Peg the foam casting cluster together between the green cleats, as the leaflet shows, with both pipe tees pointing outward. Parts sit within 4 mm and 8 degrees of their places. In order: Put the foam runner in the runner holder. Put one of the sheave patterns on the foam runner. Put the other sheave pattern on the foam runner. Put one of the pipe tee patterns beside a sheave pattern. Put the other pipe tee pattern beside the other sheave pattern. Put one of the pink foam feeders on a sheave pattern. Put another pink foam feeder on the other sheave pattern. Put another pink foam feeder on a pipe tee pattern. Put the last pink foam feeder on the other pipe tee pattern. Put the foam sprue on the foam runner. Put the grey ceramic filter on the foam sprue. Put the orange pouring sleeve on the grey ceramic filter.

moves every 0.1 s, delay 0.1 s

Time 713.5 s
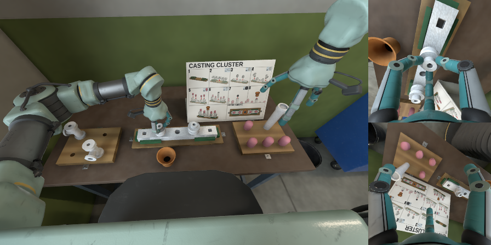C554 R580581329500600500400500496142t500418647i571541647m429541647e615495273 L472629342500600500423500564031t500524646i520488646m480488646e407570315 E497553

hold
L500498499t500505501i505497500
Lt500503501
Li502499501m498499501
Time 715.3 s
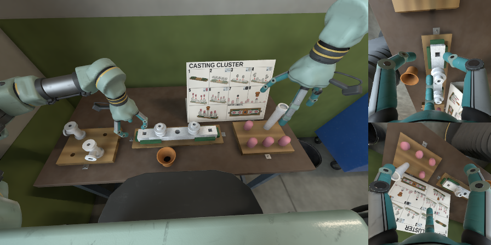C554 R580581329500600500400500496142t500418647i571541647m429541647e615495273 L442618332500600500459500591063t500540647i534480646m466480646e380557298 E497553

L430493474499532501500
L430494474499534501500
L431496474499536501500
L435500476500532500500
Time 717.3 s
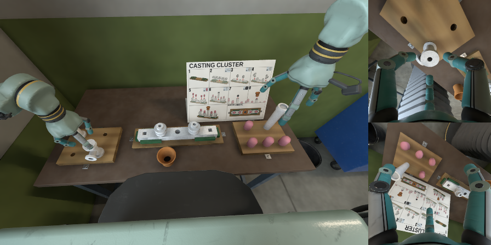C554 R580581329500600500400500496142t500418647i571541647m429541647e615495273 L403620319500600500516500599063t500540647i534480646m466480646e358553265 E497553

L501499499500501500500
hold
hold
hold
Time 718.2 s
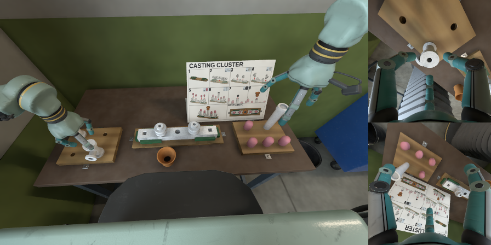C554 R580581329500600500400500496142t500418647i571541647m429541647e615495273 L403622319500600500517500599063t500540647i534480646m466480646e359554266 E497553

L500516499i490506500m510506500
L501510499t500497499i496502499m504502499
Lt500499500i498501500m501500500
Lt500496499i496502499m504502499
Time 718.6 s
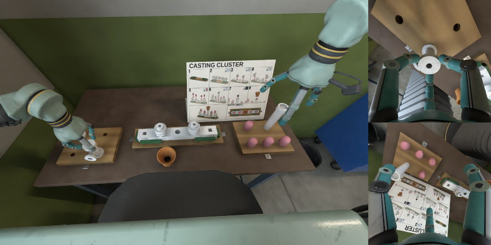C554 R580581329500600500400500496142t500418647i571541647m429541647e615495273 L403628319500600500517500599046t500531646i527484646m473485646e359556266 E497553

Lt500494499i494504499m507504499
L500499499
hold
Li494503498m505503498
hold
L500498499
L500493499
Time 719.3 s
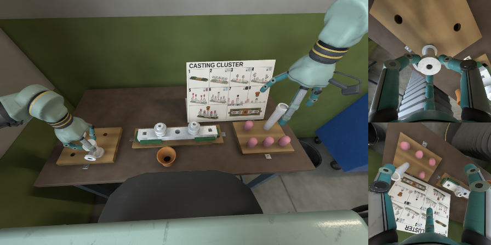C554 R580581329500600500400500496142t500418647i571541647m429541647e615495273 L403628319500600500517500599043t500529646i526485646m475485646e359556266 E497553

L501486499
L504477500
L510471501500499500500
L525469504500494500500
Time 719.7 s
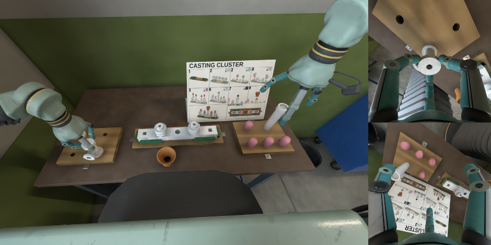C554 R580581329500600500400500496142t500418647i571541647m429541647e615495273 L404624319500600500517500599042t500529646i525485646m475486646e359554266 E497553

L542470507500488500500
L556473510500481500500
L564476512500475500500
L569479513500472500500e535496560
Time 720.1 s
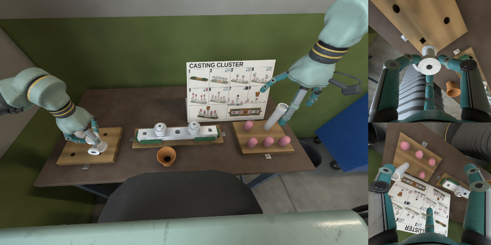C553 R580581329500600500400500496142t500418647i571541647m429541647e615495274 L416615322500600500504500600042t500529646i525485646m475486646e364553278 E497553

L571481513500472500500
L572482513500473500500
L571483513500474500500i496503499
L571483513500474500500
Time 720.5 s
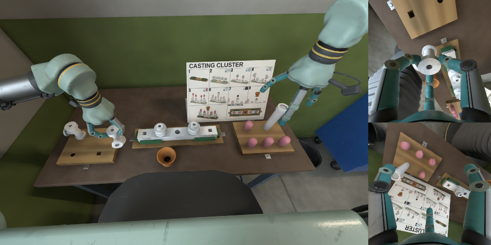C554 R580581329500600500400500496142t500418647i571541647m429541647e615495273 L438610326499600500474500597041t500529646i525485646m475486646e378552296 E497553

L571484514500474499500
L572484513501474499500
L571484513501474499500
L571483513500474500500
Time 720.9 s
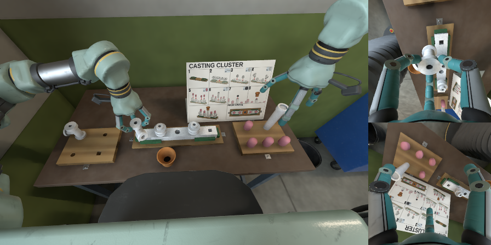C554 R580581329500600500400500496142t500418647i571541647m429541647e615495273 L460605330500600500449500586041t500529646i525486646m475486646e396552311 E497553

L571483513500474500500
L571483513500474500500
L571483513501475499500
L571483513501475499500
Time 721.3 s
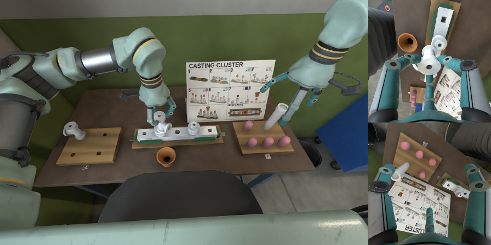C554 R580581329500600500400500496142t500418647i571541647m429541647e615495273 L482600335499600499427500568041t500529646i525486646m475486646e417551321 E497553

L570484513501474499500
L570485513500474500500
L570488513500473500500
L568495512500471500500
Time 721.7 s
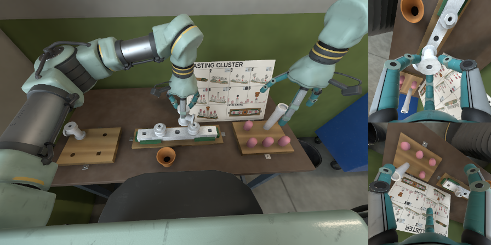C554 R580581329500600500400500496142t500418647i571541647m429541647e615495273 L504596339499600499411500545041t500529646i525486646m475486646e440548325 E497553

L563505511501470499500
L554518509501476499500
L544530508501484499500
L531541505
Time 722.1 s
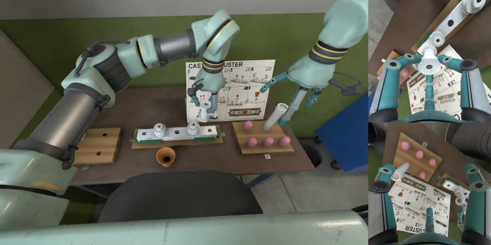C554 R580581329500600500400500496142t500418647i571541647m429541647e614495273 L524598343500600499402500518041t500529646i525486646m475486646e458551324 E497553

L521547503t500495498m503503499e525535494
L511541501e514532495
L505529500e508525496
L501517499501500500500
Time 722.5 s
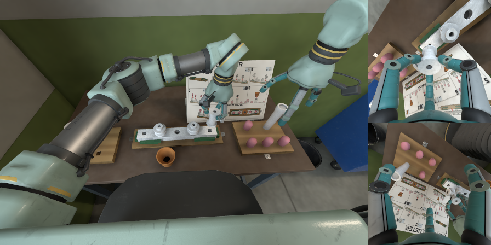C554 R579581329500600500400500496142t500418647i571541647m429541647e614495273 L531611344500600499401500513041t500528646i525486646m475486646e464561322 E497553

L500509498
L499505498
hold
hold
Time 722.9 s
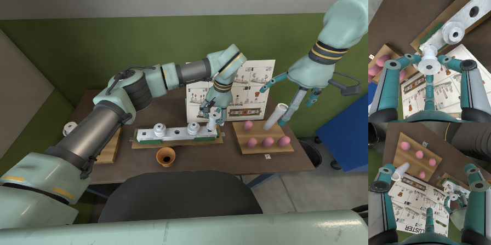C554 R580581328500600500400500496142t500418647i571541647m429541647e614495273 L531615344500600500401500513040t500528646i525486646m475486646e465563322 E497553

hold
Lt500497499i496504498
hold
hold
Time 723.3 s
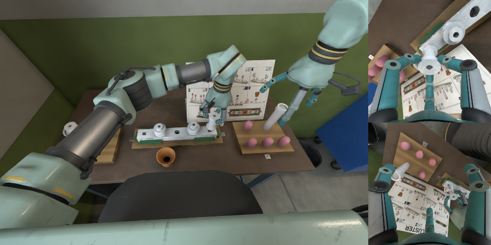C554 R580581329500600500400500496142t500418647i571541647m429541647e614495273 L531615344500600500401500513040t500528646i525486646m475486646e465563322 E497553

hold
hold
L498498499
L497498498
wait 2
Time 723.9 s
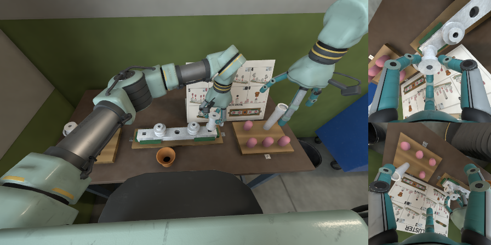C554 R580581329500600500400500496142t500418647i571541647m429541647e614495273 L531615344500600500401500513040t500528646i525486646m475486646e464563322 E497553

hold
L499499499
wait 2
L499501499
L498503499
L498506499
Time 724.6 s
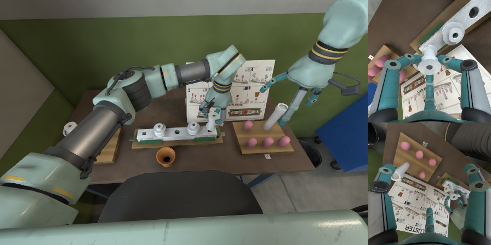C554 R580581329500600500400500496142t500418647i571541647m429541647e614495273 L531616344500600500401500513040t500528646i525486646m475486646e464563322 E497553

L498506499
L498507499e501500500
L498507499e501499500
L498506499
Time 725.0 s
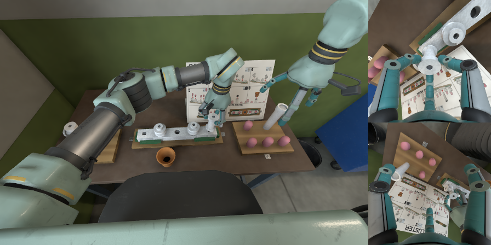C554 R580581329500600500400500496142t500418647i571541647m429541647e614495273 L531618344500600500401500513040t500528646i525486646m475486646e464564322 E497553

L499506499
L499507498
L499507498
L499507498
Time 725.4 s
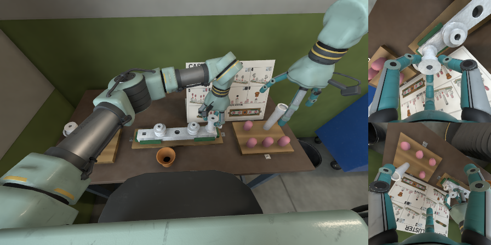C554 R580581329500600500400500496142t500418647i571541647m429541647e614495273 L531620344500600500401500513040t500528646i524486646m475486646e464565322 E497553

L499506499
L499504499
hold
hold
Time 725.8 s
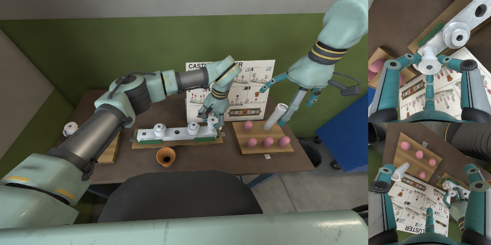C554 R580581329500600500400500496142t500418647i571541647m429541647e614495273 L531623344500600500401500513040t500528646i524486646m475486646e464566322 E497553

hold
Li498502499m503501499
Lt500499500i499501500m501500500
Lt500501500i501500500m499500500
Lt500502500i501499500m498499500
Lt500503500i503499500m497499500
Lt500504500i503498500m496498500
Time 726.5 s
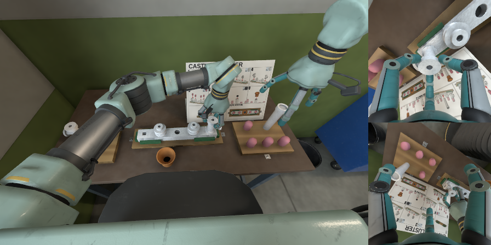C554 R580582329500600500400500496142t500418647i571541647m429541647e614495273 L531623344500600500401500513044t500530646i526486646m474485646e464566322 E497553

Lt500509500i507496500m493496500
Li507496500m493496500
Li505496501
Li503498501m498498501
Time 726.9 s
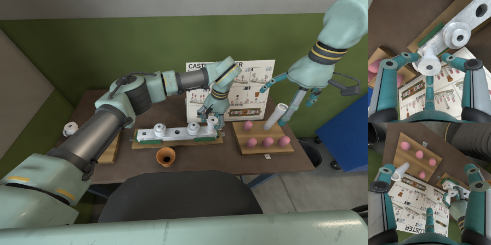C554 R580582329500600500400500496142t500418647i571541647m429541647e614495273 L531623344500600500401500513059t500538646i532482646m467482646e464566322 E497553

hold
Lt500501501
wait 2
L499493499
L497485499
L489474498
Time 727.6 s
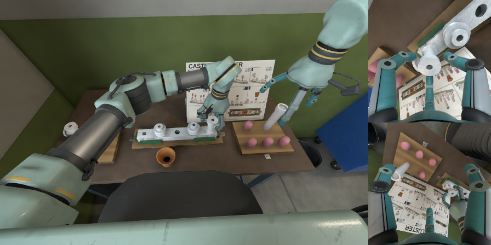C554 R580582329500600500400500496142t500418647i571541647m429541647e614495273 L531622344500600500401500513063t500540647i534480647m466480647e464565322 E497553

L477467498
L458469498
L442475498
L431484497
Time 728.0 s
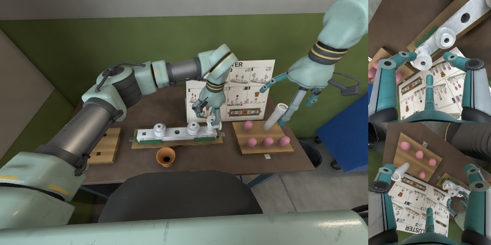C554 R579582329500600500400500496142t500418647i571541647m429541647e614495273 L521613344500600500401500513063t500540647i534480647m466480647e453560324 E497553

L426491497
L424496497
L424499497
L424500496
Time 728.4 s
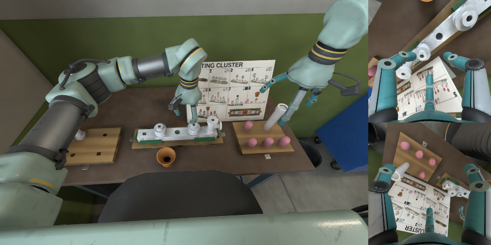C554 R580581328500600500400500496142t500418647i571541647m429541647e615495273 L498611344500600500401500513063t500540647i534480647m466480647e431559324 E497553

L423501496
L423501496
L423501497
L423501497
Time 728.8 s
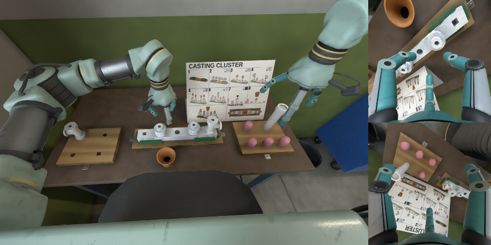C554 R580581329500600500400500496142t500418647i571541647m429541647e615495273 L474612344500600500401500513063t500540647i534480647m466480647e409559318 E497553

L423501497
L423501497
L423501497
L424501497
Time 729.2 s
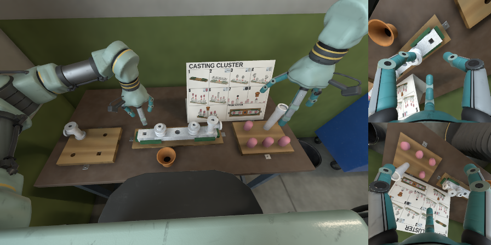C554 R580581329500600500400500496142t500418647i571541647m429541647e615495273 L451612344500600500401500513063t500540647i534480647m466480647e390558307 E497553

L424501497
L424501497
L423501497
L424501497
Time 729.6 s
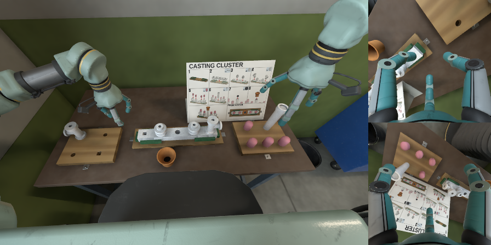C554 R580581329500600500400500496142t500418647i571541647m429541647e615495273 L427613344500600500401500513063t500540647i534480647m466480647e376557295 E497553

L424501497
L424501497
L424501497
L424502497
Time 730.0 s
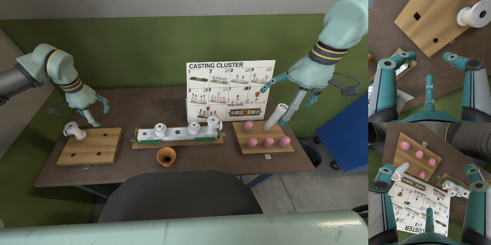C554 R580581329500600500400500496142t500418647i571541647m429541647e616495273 L404614343500600500401500513063t500540647i534480647m466480647e367555283 E497553

L425503497
L429507497
L437510497
L454512497
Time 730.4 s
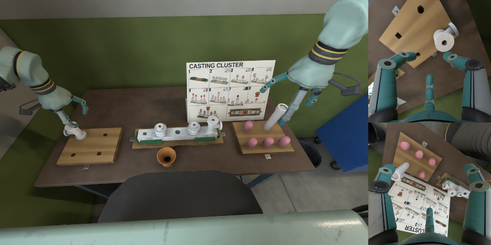C554 R580581329500600500400500496142t500418647i571541647m429541647e616495273 L384615343501600500401501513063t500540647i534480647m466480647e364555276 E497553

L471511497
L486508498
L494505499
L498503499
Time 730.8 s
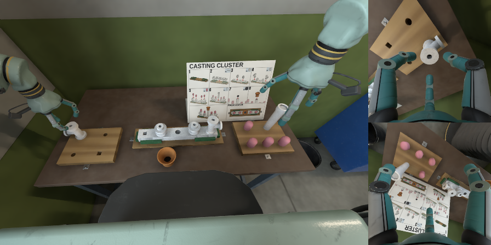C554 R580581329500600500400500496142t500418647i571541647m429541647e616495273 L374619343500600500401500513063t500540647i534480647m466480647e362556273 E497553

L499501499
hold
hold
hold
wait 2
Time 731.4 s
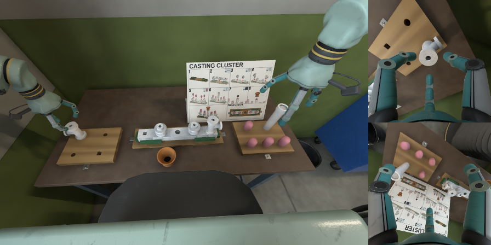C554 R580581329500600500400500496142t500418647i571541647m429541647e616495273 L373620343500600500401500513063t500540647i534480647m466480647e362556273 E497553

L502499499
L503499499
hold
hold
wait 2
